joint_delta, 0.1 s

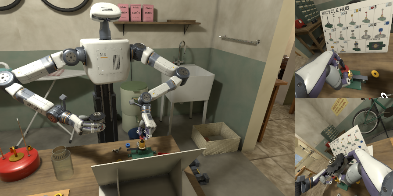R joints 7 74 -45 121 -112 -10 -108, 451 -178 998, 16 96 -22, 99 -17 -4, 32, tips 14 20 124, 23 66 125, 5 67 125, -10 43 56, -22 42 51. L joints 62 37 -98 114 15 -62 117, 501 37 872, 8 -41 -91, -98 -18 0, 13, tips 19 -27 107, 17 -65 109, 7 -45 62, -10 -43 56, -22 -42 51. Torso joints 759. Base. Camera 1230 -329 1470, -81 44 -40, 47 88 1

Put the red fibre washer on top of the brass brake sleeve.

R499501501501501500499485t505535489i499484495m500479490r500500500l501499501 L475492495472470519509487t500491495i502512494m500500500r500500500l500500500 B500500500
